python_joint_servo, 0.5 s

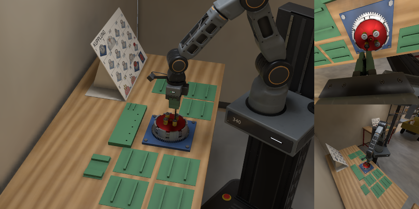R joints 41 18 125 0 38 21, 333 -240 155, -1 0 -100, -89 -46 1, 4. Torso joints 591. Base. Camera 1421 600 1088, -63 -54 -56, -67 74 4
arm.servo_j([0.720, 0.317, 2.174, -0.005, 0.658, 0.374])
arm.gripper.move(0.004)
torso.move(0.591)
base.move(0.000, 0.000, 0.000)

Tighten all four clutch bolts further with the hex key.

arm.servo_j([0.728, 0.312, 2.182, 0.002, 0.649, 0.550])
arm.gripper.move(0.000)
